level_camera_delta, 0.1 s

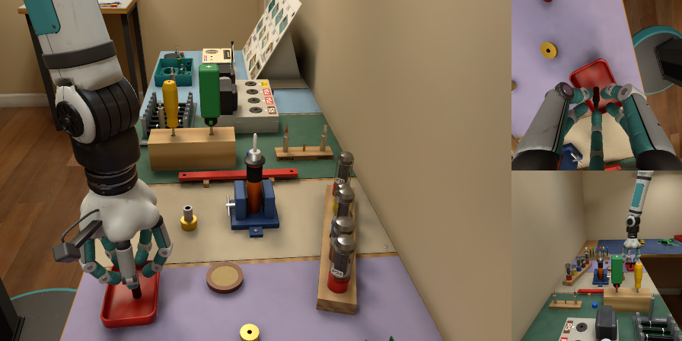R -172 444 428, 0 100 0, -30 0 95, 30, tips 0 -23 146, 22 -7 147, 14 19 147, -13 18 147, -22 -7 146. Base. Camera 506, 1 54 84, 100 -2 0

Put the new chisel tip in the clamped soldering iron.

R501456501500500500500t500499500i500500500m500501499r500500500l500500500
